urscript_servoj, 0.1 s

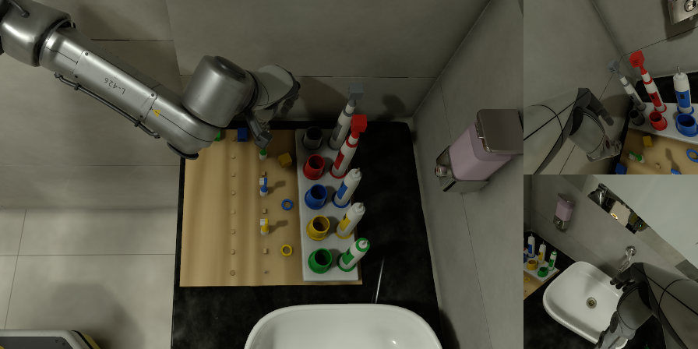R joints 92 31 -60 91 -120 95 -106, 619 61 388, 0 0 -100, 100 0 0, 104, tips 9 -10 133, 25 112 135, 7 113 135, -11 113 131. L joints 41 73 -54 93 38 -68 87, 683 570 170, 4 3 -100, -70 -71 -5, 17, tips 15 -27 134, 17 -74 135, 7 -47 80, -11 -44 71. Torso joints 846. Camera 622 135 926, 4 39 -92, 100 0 5
servoj([1.6092, 0.5424, -1.0528, 1.5946, -2.0947, 1.6525, -1.8454]) # right
rq_move(0) # right
set_thumb([0.009, -0.010, 0.133]) # right
set_index([0.025, 0.112, 0.135]) # right
set_middle([0.007, 0.113, 0.135]) # right
set_ring([-0.011, 0.113, 0.131]) # right
servoj([0.7083, 1.2685, -0.9446, 1.6189, 0.6588, -1.1824, 1.5100]) # left
rq_move(213) # left
set_thumb([0.015, -0.027, 0.134]) # left
set_index([0.017, -0.074, 0.135]) # left
set_middle([0.007, -0.047, 0.080]) # left
set_ring([-0.011, -0.044, 0.071]) # left
set_torso([0.846])

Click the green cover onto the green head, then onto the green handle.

servoj([1.6086, 0.5419, -1.0535, 1.5945, -2.0958, 1.6520, -1.8451]) # right
servoj([0.6639, 1.2644, -0.9631, 1.6416, 0.6182, -1.2577, 1.6787]) # left
set_index([0.016, -0.074, 0.135]) # left
set_middle([0.007, -0.047, 0.079]) # left
